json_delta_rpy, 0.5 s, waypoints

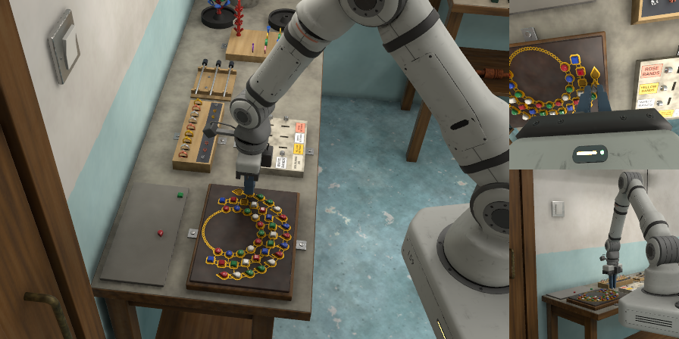R 435 -315 55, 0 0 -100, -29 -96 0, 11. Base. Camera 597 565 995, -14 -70 -70, -99 16 3

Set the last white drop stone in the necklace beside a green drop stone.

{"arm": {"position": {"x": -2.5, "y": -1.7, "z": -4.4}, "rotation": {"roll": -0.1, "pitch": 0.1, "yaw": 1.4}, "grip": 0.00}, "base": {"forward": 0.1, "left": 0.0, "turn_left": 0.0}}
